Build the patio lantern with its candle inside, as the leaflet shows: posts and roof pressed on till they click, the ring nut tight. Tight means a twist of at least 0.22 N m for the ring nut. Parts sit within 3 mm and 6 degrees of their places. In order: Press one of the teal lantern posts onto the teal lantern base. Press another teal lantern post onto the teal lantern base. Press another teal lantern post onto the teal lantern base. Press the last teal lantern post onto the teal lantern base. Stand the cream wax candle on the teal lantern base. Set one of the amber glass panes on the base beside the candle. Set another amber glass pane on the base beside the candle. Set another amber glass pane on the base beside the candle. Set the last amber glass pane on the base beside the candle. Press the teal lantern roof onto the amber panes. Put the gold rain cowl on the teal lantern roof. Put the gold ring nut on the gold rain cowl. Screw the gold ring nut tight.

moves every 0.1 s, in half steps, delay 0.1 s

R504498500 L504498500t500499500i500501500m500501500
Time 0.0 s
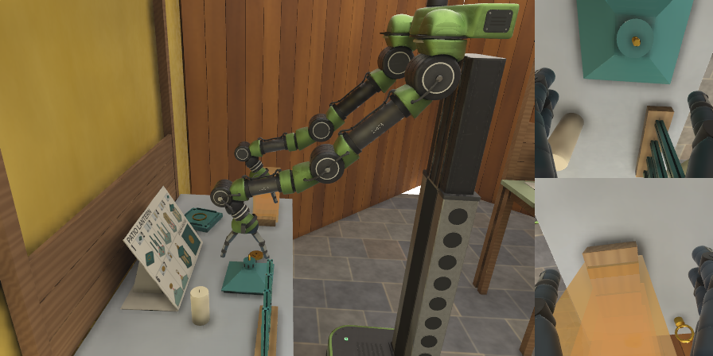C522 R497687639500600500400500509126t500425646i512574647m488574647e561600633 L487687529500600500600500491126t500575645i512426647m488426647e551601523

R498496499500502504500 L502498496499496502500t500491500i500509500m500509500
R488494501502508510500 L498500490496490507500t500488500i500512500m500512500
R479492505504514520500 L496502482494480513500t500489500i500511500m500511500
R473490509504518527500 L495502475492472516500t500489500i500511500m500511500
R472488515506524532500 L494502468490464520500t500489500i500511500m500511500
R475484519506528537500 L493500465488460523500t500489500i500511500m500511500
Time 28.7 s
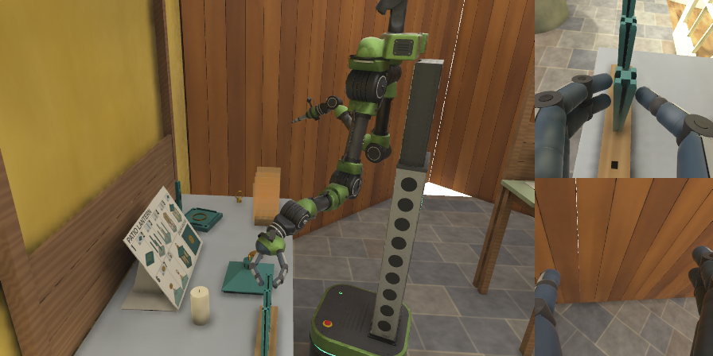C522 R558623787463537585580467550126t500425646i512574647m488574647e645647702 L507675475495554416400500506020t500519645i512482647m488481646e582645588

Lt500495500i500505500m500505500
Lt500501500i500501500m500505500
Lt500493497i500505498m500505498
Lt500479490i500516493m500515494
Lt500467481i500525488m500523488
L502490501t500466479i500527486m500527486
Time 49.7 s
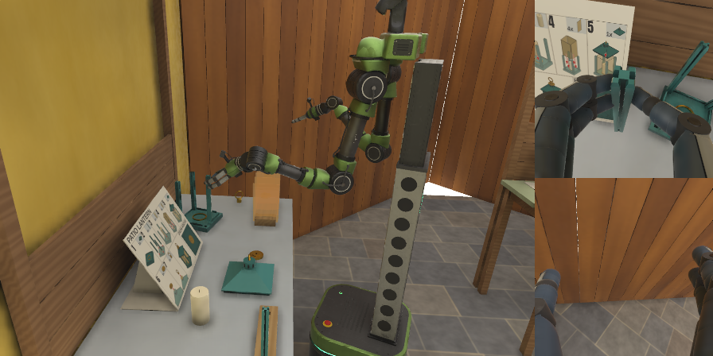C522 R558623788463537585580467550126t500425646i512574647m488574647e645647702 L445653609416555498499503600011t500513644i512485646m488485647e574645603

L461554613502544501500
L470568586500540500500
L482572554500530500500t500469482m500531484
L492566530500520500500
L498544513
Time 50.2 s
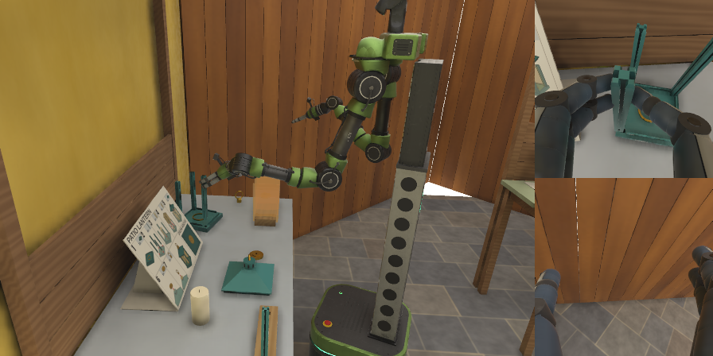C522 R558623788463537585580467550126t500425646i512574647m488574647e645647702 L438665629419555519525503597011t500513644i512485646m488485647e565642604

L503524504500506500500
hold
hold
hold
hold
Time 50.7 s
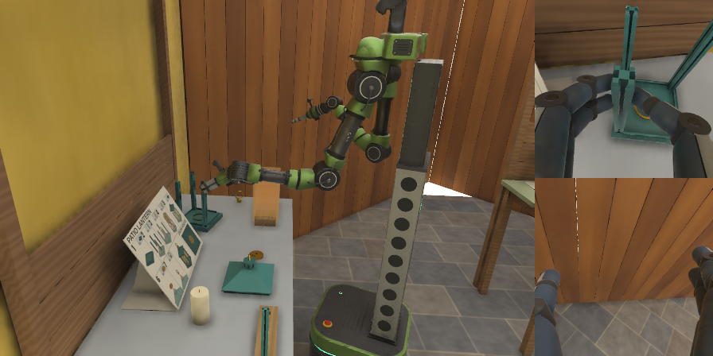C522 R558623788463537585580467550126t500425646i512574647m488574647e645647702 L438669630419555522529503596011t500513644i512485646m488485647e565642604

L502502501
L502508501
L502512501
L503514499
L503516499
L503520499
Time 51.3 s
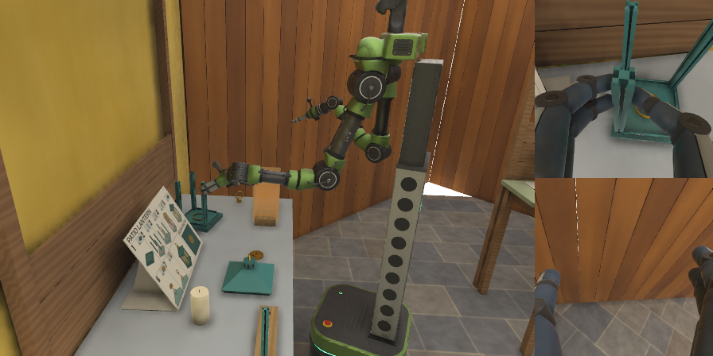C522 R558623788463537585580467550126t500425646i512574647m488574647e645647702 L438671630419555523529503596011t500513644i512485646m488485647e565642604

L503524499
L503526499t500470483i500530483
L503526499
L503524499
L504526500
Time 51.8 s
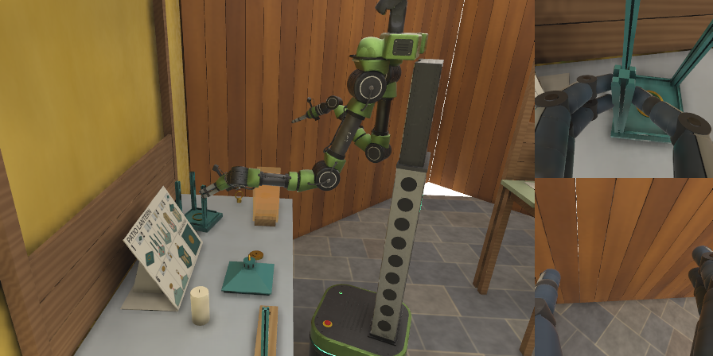C522 R558623788463537585580467550126t500425646i512574647m488574647e645647702 L438675630419554523529503596011t500513644i512485646m488485646e564642604

hold
hold
Lt500467479i500527487m500529486
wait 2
L503514499t500482491i500514494m500516494
L503506499t500501500i500501500m500501500
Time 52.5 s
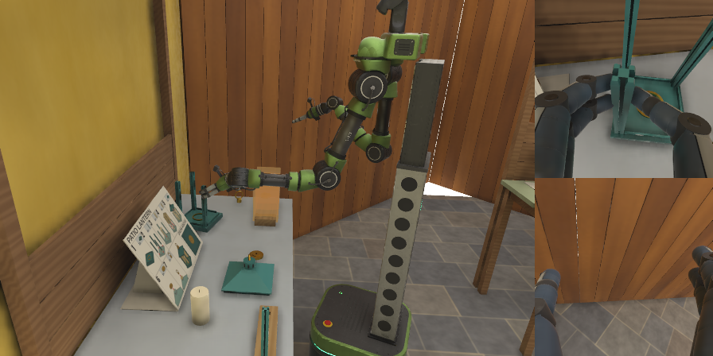C522 R558623788463537585580467550126t500425646i512574647m488574647e645647702 L438675630418553522528503596011t500512644i512484646m488484647e564642604

L503502499t500502500i500499500m500499500
L503496499t500503500i500498500m500498500
L515474496t500503500i500497500m500497500
L531454491t500508501i500492500m500493500
L553434480502494501500t500513501i500489500m500489500
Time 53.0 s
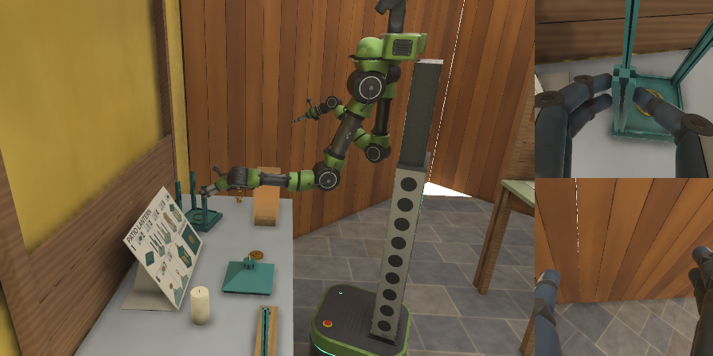C522 R557623788463537585580467550126t500425646i512574647m488574647e645647702 L439673629419555522529503596021t500518645i512480647m488480647e566643604

L565422468502486501500
L573422443502474501500i500495500
L575430417501464503500t500503500
L572448393501458503500
L565462378502456501500
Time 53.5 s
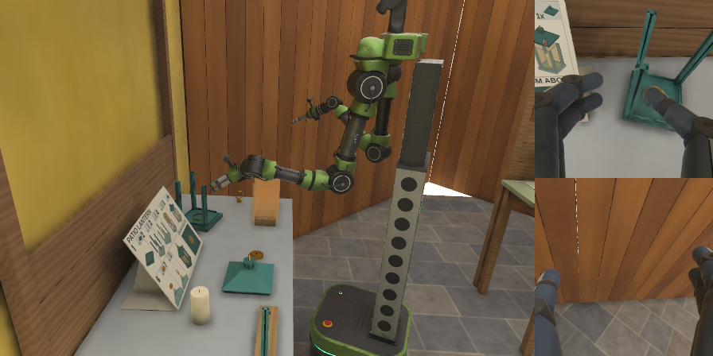C522 R558623788463537585580467550126t500425646i512574647m488574647e645647702 L453660617416554509512502599041t500530645i512471647m488471647e581646604

L561474370500456500500
L555482364500458500500
L553488363500458500500
L551492362500458500500
L549494361499458502500
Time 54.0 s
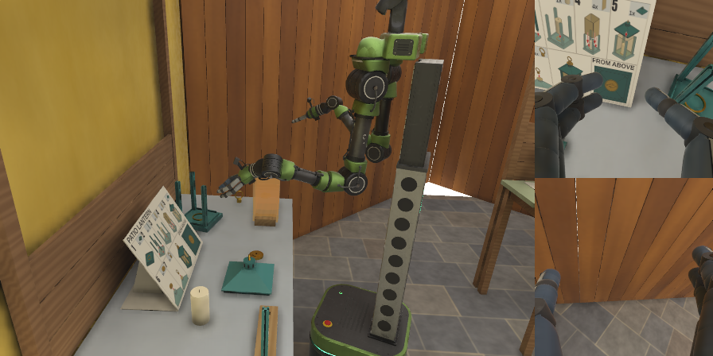C522 R558623788463537585580467550126t500425646i512574647m488574647e645647702 L463656590417554486484501599042t500530645i512471647m488471647e592647604

L549496361499458502500
L549496359499460502500
L549498359500460500500
L548498361500460500500
L548498361498460499500
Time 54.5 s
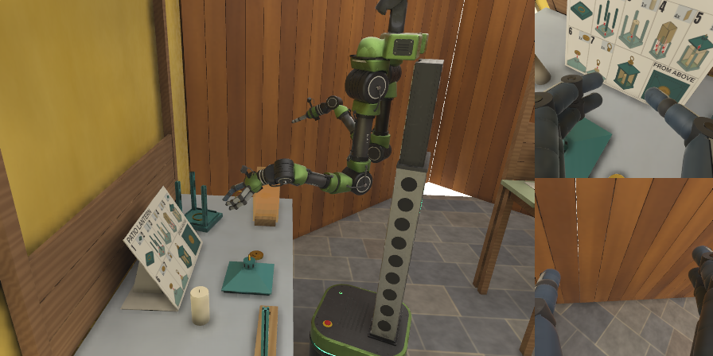C522 R558623788463537585580467550126t500425646i512574647m488574647e645647702 L472656562424554464458501591042t500530645i512471647m488471647e596647606

L548498361498460499500
L549498359498458499500
L549498359500460500500
L550498360500460500500
L550498360500460500500
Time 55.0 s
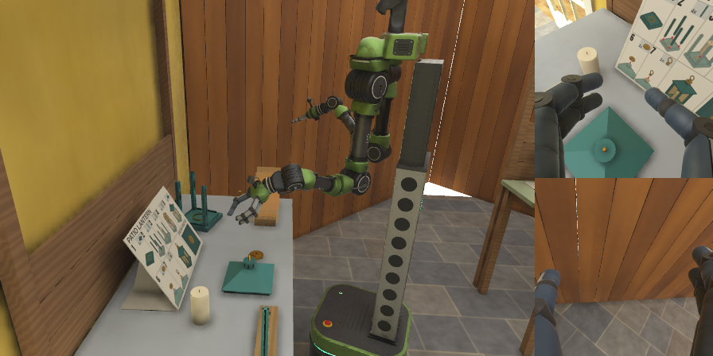C522 R558623788463537585580467550126t500425646i512574647m488574647e645647702 L481656534436554445436501577042t500530645i512471647m488471647e593647604

L550498360500460500500
L550500360500460500500
L549498359499460502500
L548500361500460500500
L548500361499460502500
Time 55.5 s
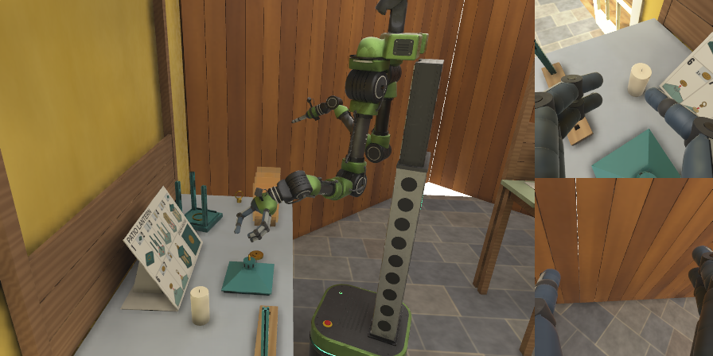C522 R558623788463537585580467550126t500425646i512574647m488574647e645647702 L490656506452554431418501557042t500530645i512471647m488471647e588646597

L549502361500460500500
L549504361500460500500
L549506359500460500500
L546510360500460500500
L541516360500460500500
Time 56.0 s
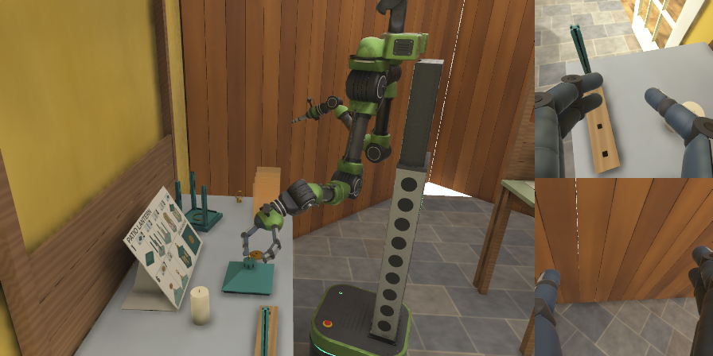C522 R558623787463537585580467550126t500425646i512574647m488574647e645647702 L500657478472554421406500533042t500530645i512471647m488471647e581644585

L538524362500460500500
L530534374500464500500
L524540389499468502500
L514542413499476502500
L508538435500482500500
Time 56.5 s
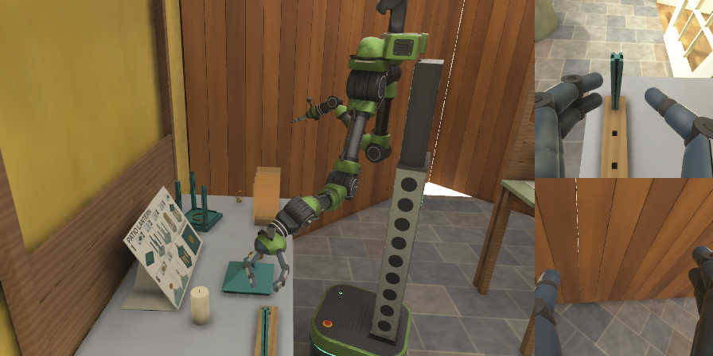C522 R558623787463537585580467550126t500425646i512574647m488574647e645647702 L505664454491554417401500510042t500530645i512471647m488471647e574638571

L504526462500490500500
hold
L503504495
hold
hold
hold
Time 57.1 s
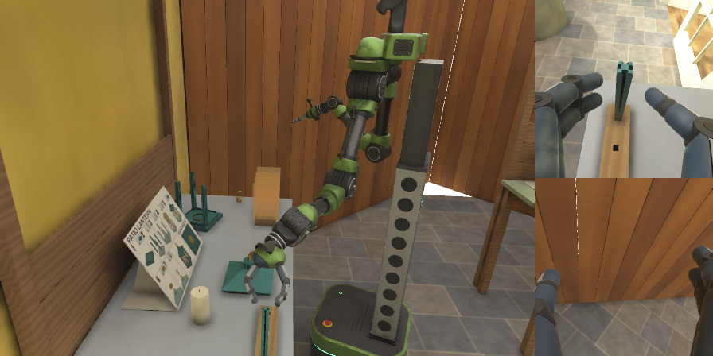C522 R558623787463537585580467550126t500425646i512574647m488574647e645647702 L506668449495554416400500506042t500530645i512471647m488471647e572636568

L501510489t500495500i500505500m500506500
L499524475
L499536462t500495500i500505500m500506500
L499538457t500495500i500505500m500506500
L500532464t500495500i500505500m500506500
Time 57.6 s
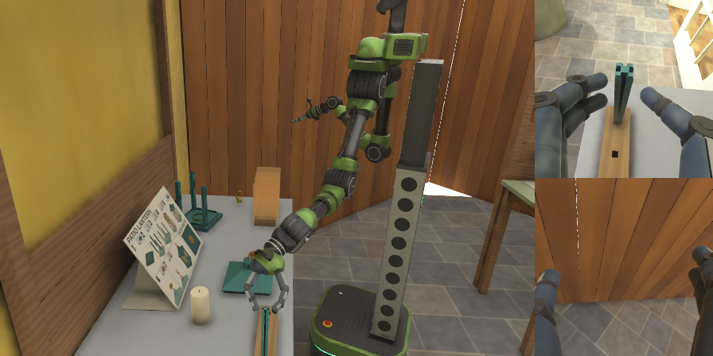C522 R558623787463537585580467550126t500425646i512574647m488574647e645647702 L505672444495554416400500506030t500524645i512477647m488478647e570633563

L503522477t500495500i500505500m500506500
L504510488t500495500i500505500m500506500
L504504496t500495500i500505500m500506500
Lt500495500i500505500m500506499
Lt500499500i500505500m500502499
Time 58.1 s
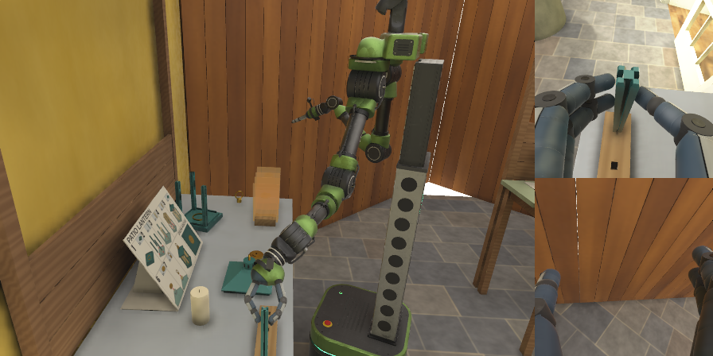C522 R558623787463537585580467550126t500425646i512574647m488574647e645647702 L505675440495554416400500506016t500517646i512484647m488485647e569631560

Lt500501500i500505500m500501499
Lt500492497i500505498m500507497
Lt500477489i500514493m500517493
Lt500466481i500523488m500526488
L502490501t500465478i500527486m500529485
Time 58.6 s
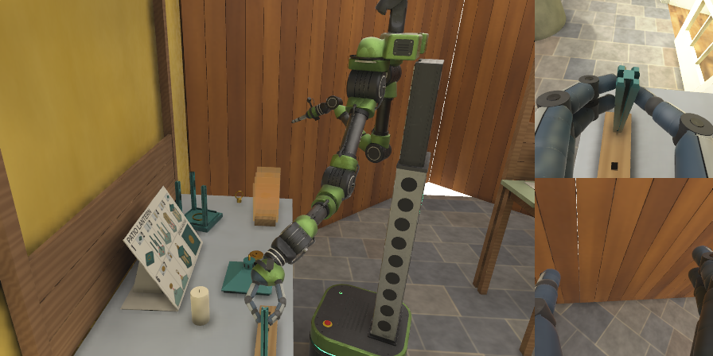C522 R558623787463537585580467550126t500425646i512574647m488574647e645647702 L505676440495554416400500506012t500515644i512486646m488486646e569631560

L502482501t500467480
L502468501i500527486m500530485
L502456501
L502446501
L504448502
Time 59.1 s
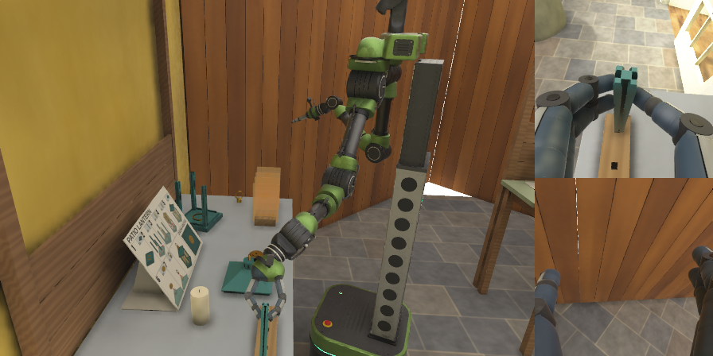C522 R558623787463537585580467550126t500425646i512574647m488574647e645647702 L505670440495555416400500506011t500514644i512486646m488486646e569631560

L504460502
hold
hold
hold
hold
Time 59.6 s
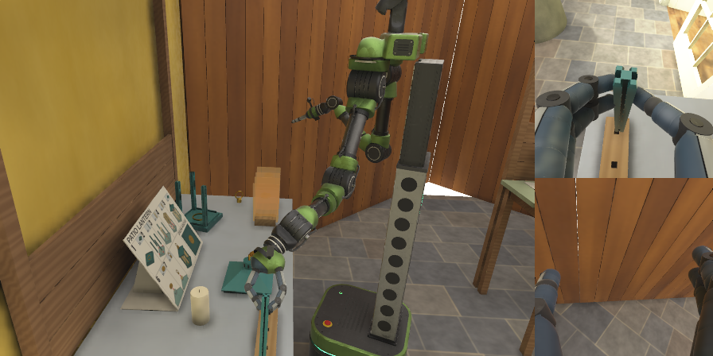C522 R558623787463537585580467550126t500425646i512574647m488574647e645647702 L505666440495555416400500506011t500514644i512486646m488486646e569632560

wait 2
L501474507500504500500
L496452516500508500500
L486430538499516497500
L473426563499524497500
L459436591499530497500
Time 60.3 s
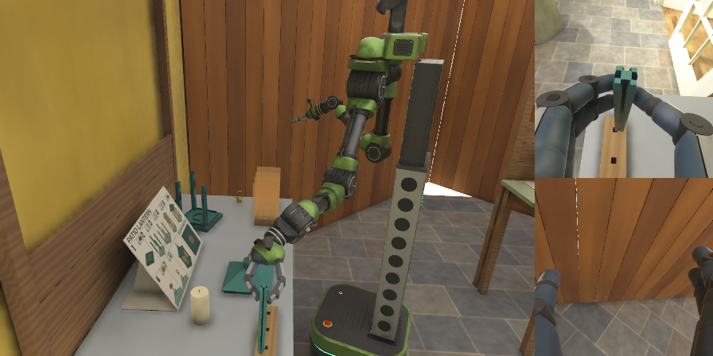C522 R558623787463537585580467550126t500425646i512574647m488574647e645647702 L502657445490554417401501513011t500514644i512486646m488486646e570633563

L448452613501532498500
L440470629501532498500
L439482635500530500500
L437492639500530500500
L439496639500528500500
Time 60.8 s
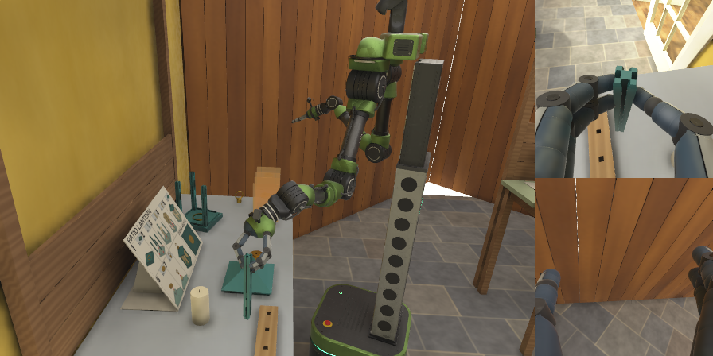C522 R558623787463537585580467550126t500425646i512574647m488574647e645647702 L491651469473555421406502533011t500514644i512486646m488486646e573639575

L439500639500528500500
L441502640500526500500t500469481i500528485
L442504639500526500500
L443502639500526500500
L445504640500526500500
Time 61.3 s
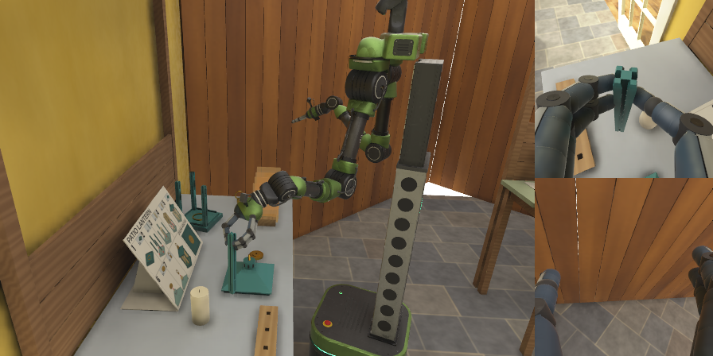C522 R558623787463537585580467550126t500425646i512574647m488574647e645647702 L478652496460555427413502549011t500514644i512486646m488486646e576643586

L445504640500526500500
L445502640501526503500
L447502641502526501500
L447502641502526501500
L449502642500526500500
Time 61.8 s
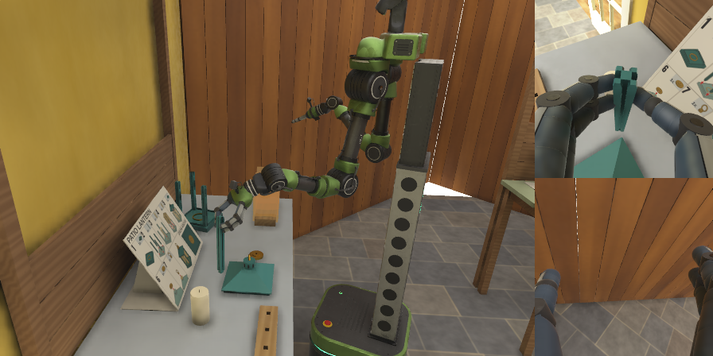C522 R558623787463537585580467550126t500425646i512574647m488574647e645647702 L467653524448555435423502564011t500514644i512486646m488486647e579645595

L449500642500526500500
L451500643500528500500
L451498643500528500500
L451498643500528500500
L452498644502528501500
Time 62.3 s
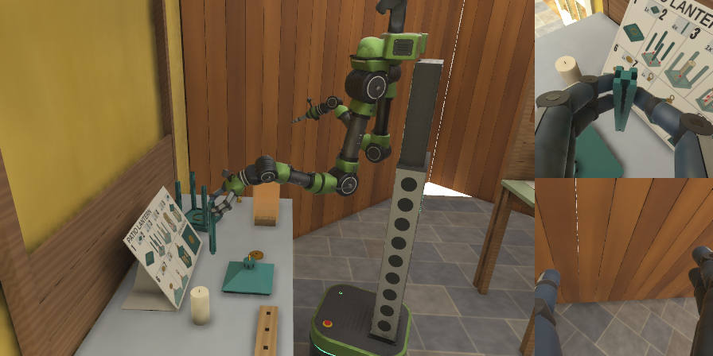C522 R558623787463537585580467550126t500425646i512574647m488574647e645647702 L456654552437555445435503576011t500514644i512486646m488486647e580646599

L452496644502530501500
L452496644502532501500
L451494643500532500500
L451494641500532500500
L450494640501534498500
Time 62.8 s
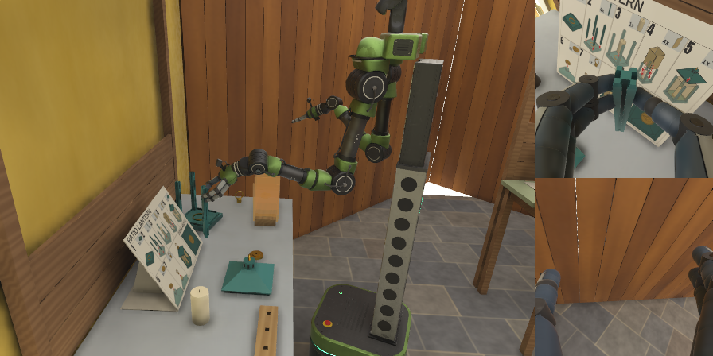C522 R558623788463537585580467550126t500425646i512574647m488574647e645647702 L446653580427555459452503588011t500514644i512486646m488486647e577645602

L448494639501534498500
L445492640502536501500t500469482i500528484m500530484
L443492639501536503500
L442492639501536503500
L446492639501536503500
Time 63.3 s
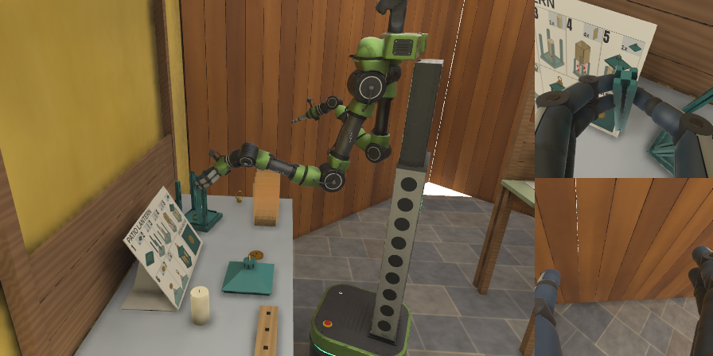C522 R558623788463537585580467550126t500425646i512574647m488574647e645647702 L435653608420555476473503596011t500514644i512486646m488486646e568643605

L454492640503538504500
L476496642501538503500
L500498643501540503500
L534504638501538503500
L560510631502538501500
